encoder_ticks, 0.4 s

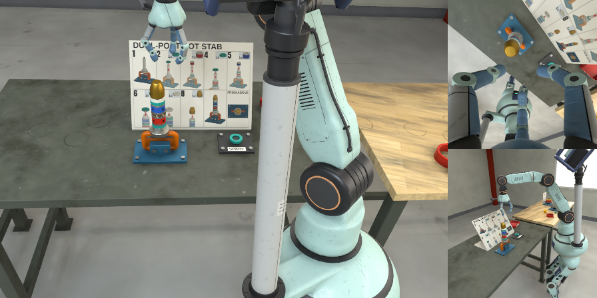R joints -19 20 68 -3 86 117, 502 159 351, -1 -1 -100, -14 -99 1, 56, tips 0 -38 146, 30 18 146, -30 17 146. Torso joints 287. Base. Camera -403 528 849, 65 -40 -65, -49 -87 6
1837,2274,2820,2017,3027,3377,56,0,-38,146,30,18,146,-30,17,146,287,0,0,2048

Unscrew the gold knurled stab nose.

1816,2323,2801,2018,2993,3865,63,0,-39,146,34,20,147,-34,20,147,287,0,0,2048
